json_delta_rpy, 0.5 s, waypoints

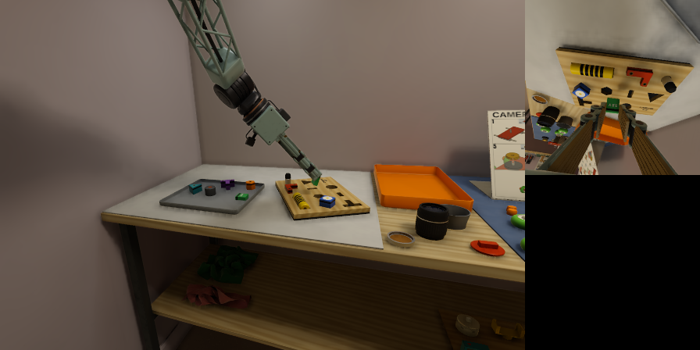R 1122 -117 100, 29 -59 -75, 91 42 3, 31. Base. Camera 323 -232 327, 91 31 -29, 32 -95 -4

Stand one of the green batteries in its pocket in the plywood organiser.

{"arm": {"position": {"x": 8.7, "y": -66.6, "z": -22.7}, "rotation": {"roll": -16.8, "pitch": -5.9, "yaw": 1.0}, "grip": 0.15}, "base": {"forward": 0.0, "left": -0.1, "turn_left": 0.0}}
